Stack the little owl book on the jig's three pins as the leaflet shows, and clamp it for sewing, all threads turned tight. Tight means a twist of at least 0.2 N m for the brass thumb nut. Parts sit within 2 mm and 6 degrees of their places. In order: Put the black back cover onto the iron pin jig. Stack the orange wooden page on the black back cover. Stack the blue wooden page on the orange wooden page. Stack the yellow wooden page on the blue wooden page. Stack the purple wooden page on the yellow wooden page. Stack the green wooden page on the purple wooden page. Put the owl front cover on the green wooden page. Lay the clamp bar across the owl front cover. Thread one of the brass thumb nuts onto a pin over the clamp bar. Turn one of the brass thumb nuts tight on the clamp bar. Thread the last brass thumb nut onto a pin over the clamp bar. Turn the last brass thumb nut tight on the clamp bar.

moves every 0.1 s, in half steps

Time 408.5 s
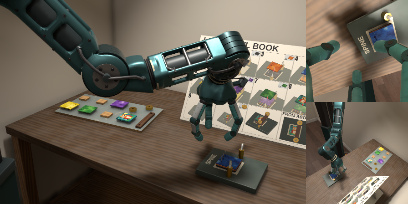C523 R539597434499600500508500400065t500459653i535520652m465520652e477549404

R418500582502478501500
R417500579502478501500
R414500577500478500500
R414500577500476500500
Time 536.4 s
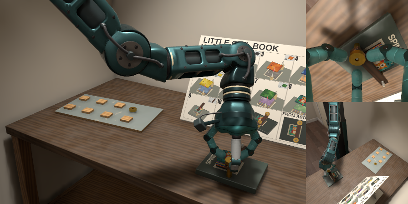C523 R549605409504600502504498600034t500474636i522513637m478513636e486539404

R498502499494388498500
R500500500494388498500
R499500502494396498500
R498500499497434497500
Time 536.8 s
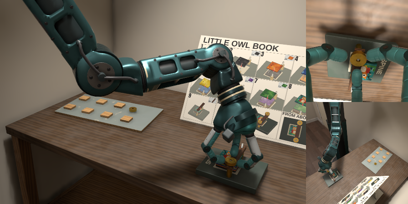C523 R549605409504600501432502574034t500474636i522513637m478513636e473547399

R498500499500474497500
hold
hold
R498480506500500500500t500499500i501501500m499501500
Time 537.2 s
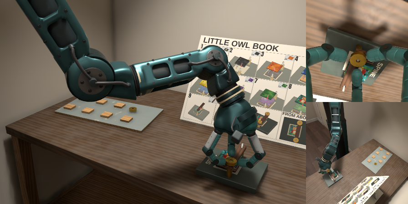C523 R549605409505600502424503565034t500474636i522513637m478513636e471549398

R493460518500496500500
R479458548499486502500
R464472578499478502500
R454486595497474503500
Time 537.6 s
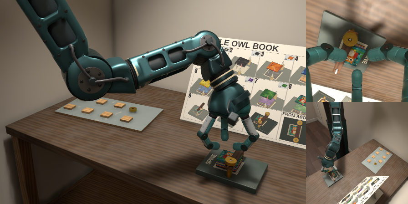C523 R545598418505600501419503558037t500473636i523513637m477513636e468549401

R450496600499472504500
R449500601499472504500
R448500598500472506500
R448500598500470506500
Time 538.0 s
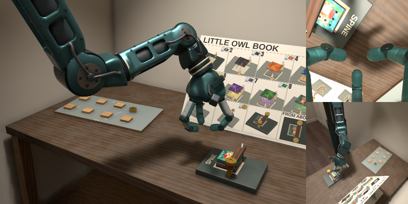C523 R536598436502600500410502543037t500473636i523513637m477513636e464549407

R446500599499470504500
R443500596500470503500
R443500596500472503500
R441500595502472501500
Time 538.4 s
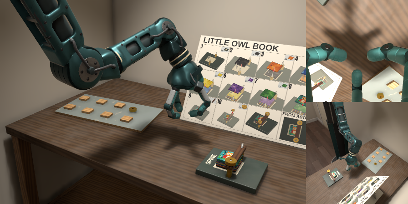C523 R523598458499600499402500521037t500473636i523513637m477513636e461548414

R438498595502472501500
R438500592502472501500
R438500592502472501500
R434500591502474501500
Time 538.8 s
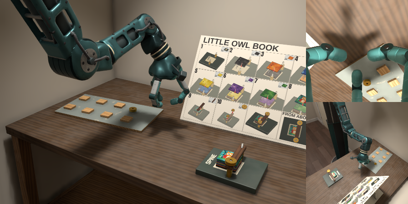C523 R509598478499600499400499500037t500473636i523513637m477513636e458546422

R435500589500474500500
R434506588501476498500
R435514584503476500500
R440534572502480501500
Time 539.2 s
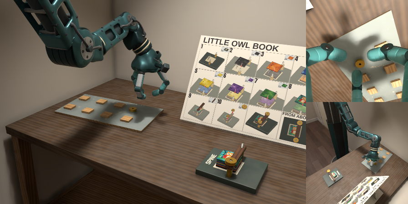C523 R495599496500600500402500483037t500473636i523513637m477513636e454542431

R451552559502484501500
R466556542502490501500
R479548527502492501500
R489534512
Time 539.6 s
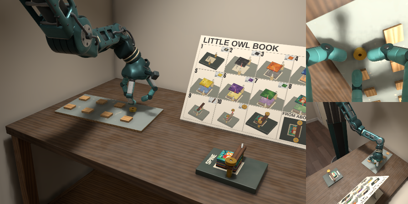C523 R487609505499600499403499474037t500473636i523513637m477513636e452537439

R493526505
R497514500
hold
hold
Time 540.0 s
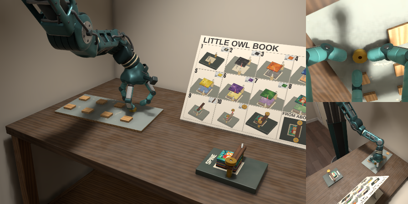C523 R486613506499600500404499473037t500473636i523513637m477513636e452536441

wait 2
R503500500
hold
R503500500
hold
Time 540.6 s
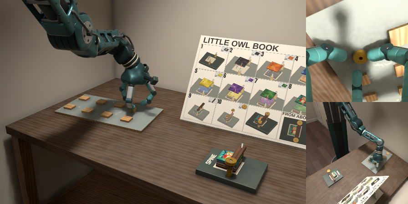C523 R487613506499600500404499473037t500473636i523513637m477513636e453536441

hold
hold
R493504499500500497500t500501500i498499499m501499499
R487508497t500504499i494497497m505497498
R488516495t500502500i498499499m502499500
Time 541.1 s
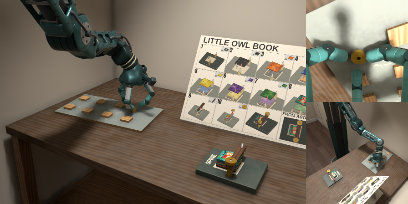C523 R485614505500600500404500473031t500476636i520512635m479512635e452536440

R496518499t500504498i495497497m505497497
R500520500t500499501i502501502m499501501
R502516501
hold
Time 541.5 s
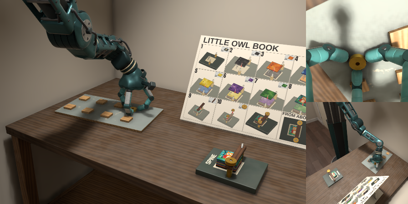C523 R485618505500600500404500473030t500476636i520512636m480512635e452535442

R500502500
hold
hold
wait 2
Rt500505500i495497500m504498501
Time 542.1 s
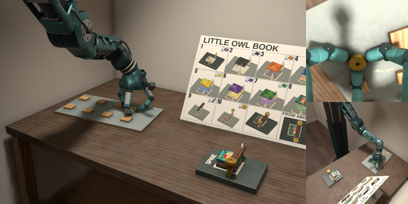C523 R485618505500600500404500473032t500475636i521512637m479512636e452535442

hold
Rt500505500m504498500
Rt500503500i495497500m505497500
Rt500499500i499499499m501499499
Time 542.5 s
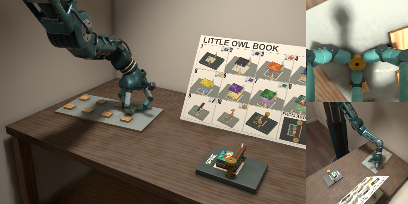C523 R485618505500600500404500473023t500480637i517510637m483510637e452535442

Rt500500498i496498497m504498497
Rt500502497i495497495m506497495
Rt500503498i495497497m505497497
hold
